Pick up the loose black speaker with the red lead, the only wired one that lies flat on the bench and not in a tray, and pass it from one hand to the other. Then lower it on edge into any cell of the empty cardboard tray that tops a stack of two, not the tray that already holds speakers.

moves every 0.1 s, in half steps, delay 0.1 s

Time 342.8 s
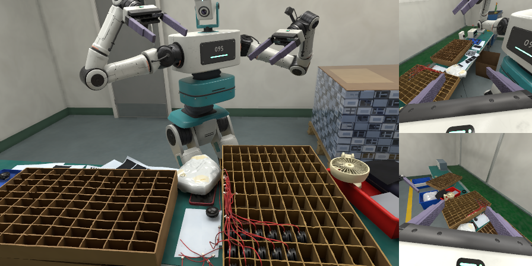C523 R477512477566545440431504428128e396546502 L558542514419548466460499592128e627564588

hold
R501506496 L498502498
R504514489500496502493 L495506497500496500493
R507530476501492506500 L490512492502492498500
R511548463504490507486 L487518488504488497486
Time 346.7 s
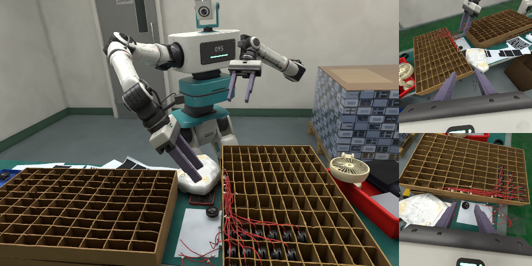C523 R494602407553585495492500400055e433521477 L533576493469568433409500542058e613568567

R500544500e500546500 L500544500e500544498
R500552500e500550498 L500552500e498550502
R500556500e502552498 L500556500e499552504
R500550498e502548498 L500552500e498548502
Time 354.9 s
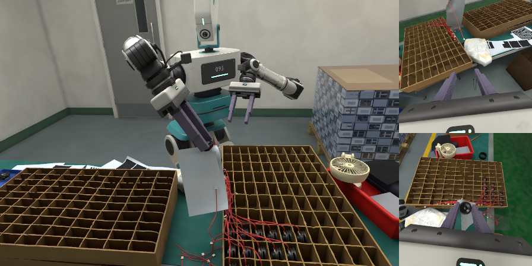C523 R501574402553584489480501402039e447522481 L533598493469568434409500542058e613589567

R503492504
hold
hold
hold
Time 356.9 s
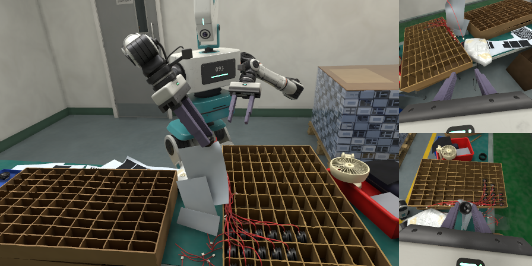C523 R501573402553584489479501402039e447521482 L533598493469568434409500542058e613589567

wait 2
R505496505500498500500 L504496499
R515492511500494500500 L510492498502502498500
R530484518500490502500e504502501 L522484496504506497500
R542478526500488502500e510502498 L531476492505508497500
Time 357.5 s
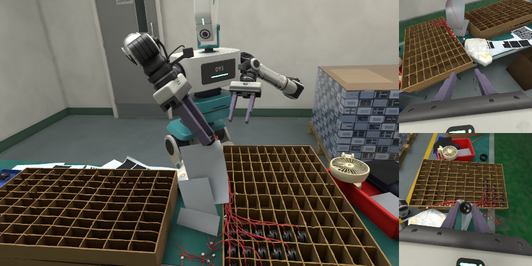C523 R503571404553584491482501402039e447521482 L535597493469569435410500543058e614587567

R552474532500484500500e515498503 L539470492505510497500
R559470539500482500500e523494501 L543466491507510496500
R562470540500482500500e529492502 L545464491507510496500
R560472541500480500500e526500499 L545464491507510494500
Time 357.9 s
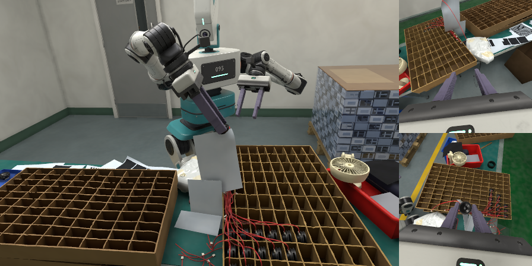C523 R515565411553585497493500400039e452520482 L543590491466573440413500549058e618581568

R558480543500480500500e518506496 L547466490507510494500
R553490546500482500500e507504496 L545466489507510494500
R546504552500482498500e494500499 L541468491505510497500
R540516557500482498500 L535472493505508497500
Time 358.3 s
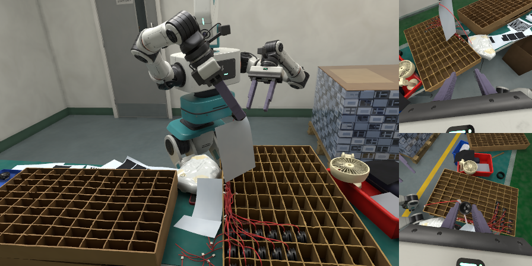C523 R527562421552585504508500400039e454520482 L553583489465577447417501556058e620574568

R537522558500482500500 L523482495504506497500
R533526559502482500500 L514488497502504498500
R528534555502486500500 L508496498
R521538551500488500500
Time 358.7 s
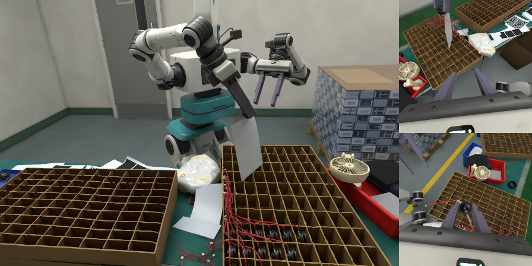C523 R535568433552585511521500402039e451519483 L558579488464579450420500560058e620571568

R513544544500492500500
R508550539502496500500
R506552538502498500500
R506552538500498500500
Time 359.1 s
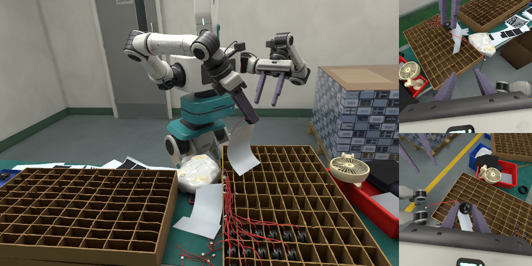C523 R538578443551585514526500403039e446520483 L558579488464579450420501559058e620571568

R503552536500498500500
R502550530
R503548526500498500500
R503548522500498500500
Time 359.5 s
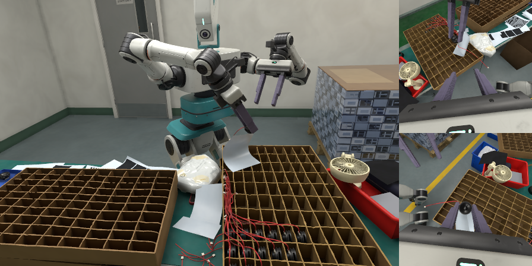C523 R539589450551585514527500404039e443521483 L558579488464579450420501559058e620571568

R501548516
R501546514
R501544514
R501542514
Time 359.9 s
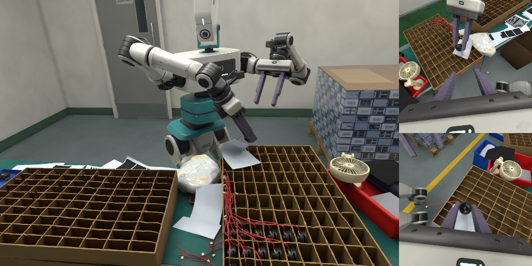C523 R539599454551585515527500404039e442524481 L558579488464579450420501559058e620571568

R500540512
R502534510
R501526506
R501522504
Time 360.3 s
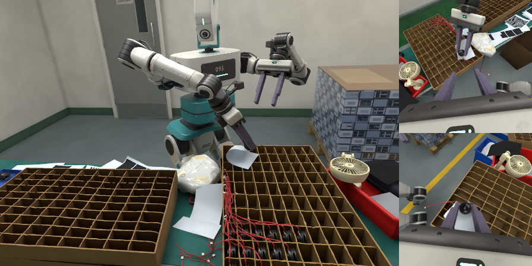C523 R540607456551585515527500404039e443526480 L558579488464579450420501559058e620571568

R500518502
R498514502
R500508500
R500504500
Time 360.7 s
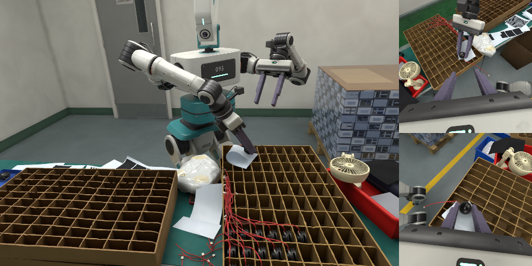C523 R540611457551585515527500404039e443527480 L558579488464579450420501559058e620571568

hold
hold
hold
hold
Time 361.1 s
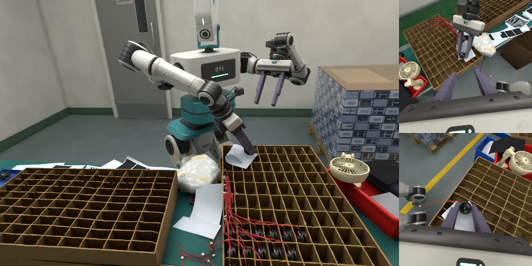C523 R540611457551585515527500404039e443527480 L558579488464579450420501559058e620571568

hold
hold
hold
R500502500500500500510
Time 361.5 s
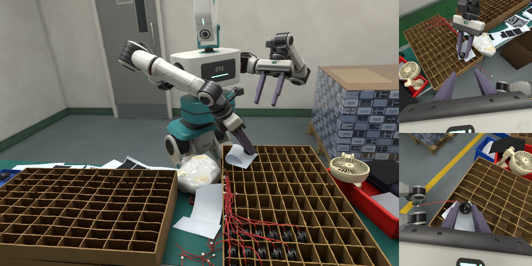C523 R540611457551585515527500404039e443527480 L558579488464579450420501559058e620571568

hold
hold
hold
hold
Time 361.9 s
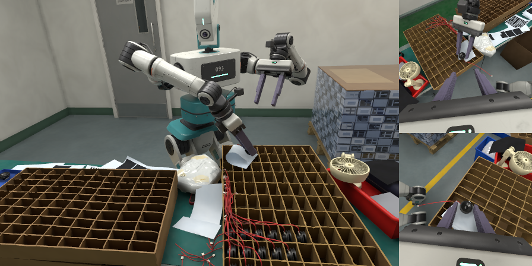C523 R540611457551585515527500404049e443527480 L558579488464579450420501559058e620571568

hold
hold
hold
R500498500
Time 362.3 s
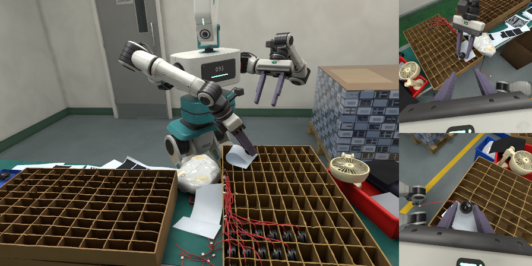C523 R540611457551585515527500404049e443527480 L558579488464579450420501559058e620571568

R500494500
R500486500 L500500498
R498474498 L496502493502500500500
R494464499 L491508486
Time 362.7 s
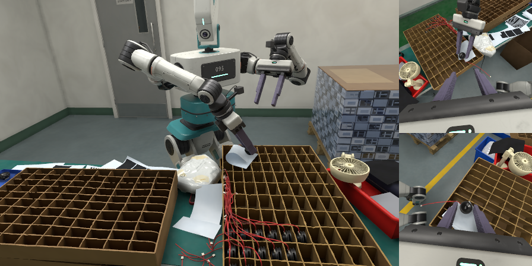C523 R539608457551585514527500404049e443526480 L558579487464579451420500559058e620571567

R485458499500504498500e472492512 L483514475505502497500
R475452497501508494503 L478520464507502494500
R456450493502514489500 L472524453509504492500
R443448491501520487504 L469526447509504492500
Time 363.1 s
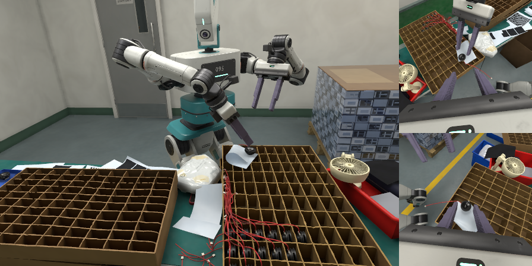C523 R534598456555582511521499402049e432524484 L553584480466583456421500561058e613569560

R433450493501522484500 L466526446509502492500
R427450495503522483506 L468528445509502492500
R425450491503524483500 L469528447509504492500
R429450490503524483500 L469526447509504492500
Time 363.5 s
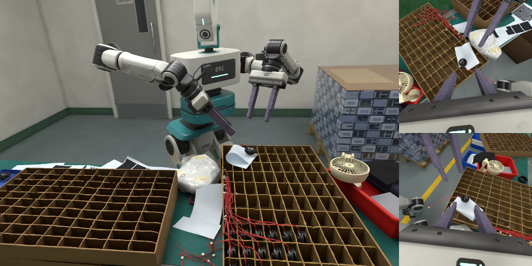C523 R518587454567574501503498400055e410531495 L546590468470588463423500563058e602565550

R435456493501520485500 L472524453509502492500
R443464493502518489500 L475520458507502494500
R460474496503512493500 L484514471503502495500
R477486497501506496500 L490506484
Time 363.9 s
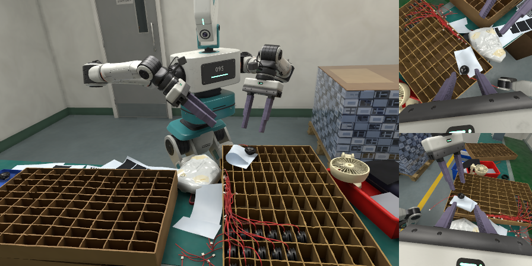C523 R506578453574567492490499401055e397548502 L541594459473591469424499565058e589560543

R489496498 L496502493
hold
L502500500500500500500
R500500500500502500500
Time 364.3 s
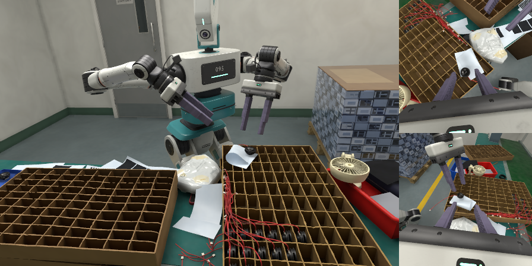C523 R505578453574567492489500401055e396551502 L540594458474591469424500565058e588560543

L500500500
hold
L500502500500500500497
R500500500 L500508498500498500500
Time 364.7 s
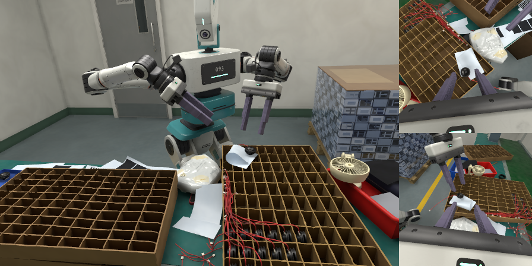C523 R505578453574567491488500401055e396552502 L540594458473591469424500565058e588560543

L497514496500496500500
L497526495500494500500
L496538493500490500496
L496544491500490500500
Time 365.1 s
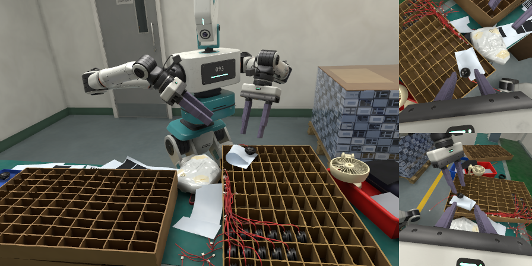C523 R505578453574567491488500401055e396552502 L540600457475591468421500561051e588563543

L496546491500490500500
L494540491500492500500
L496532493500496500500
L497524495
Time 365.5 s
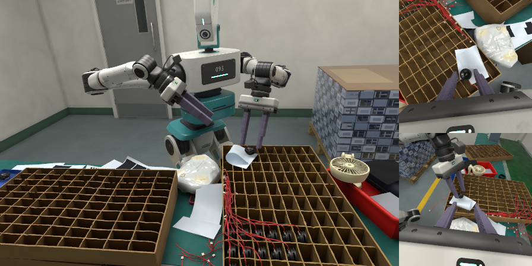C523 R505578453574567491488500401055e396552502 L539609455477591467418500557051e587567542

L498518498
L498510498
L500506498
hold
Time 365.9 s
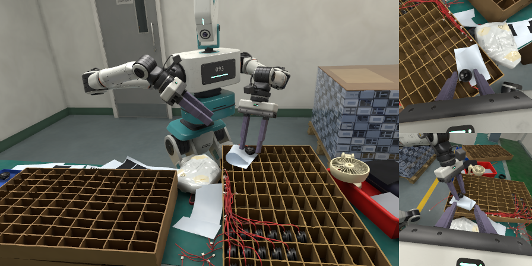C523 R505578453574567491488500401055e396552502 L538611455477591467418500557051e587568542

hold
L500498500500500500479
hold
L500500500
hold
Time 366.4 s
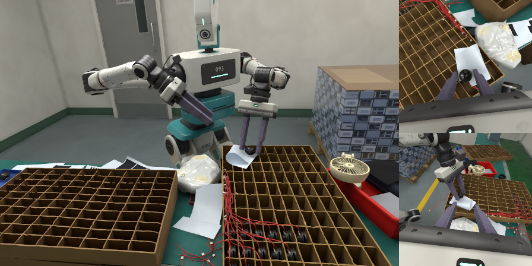C523 R505578453574567491488500401055e396552502 L538611455477591467418500557040e587568542

hold
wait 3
L500496500
L502492500
L500482500
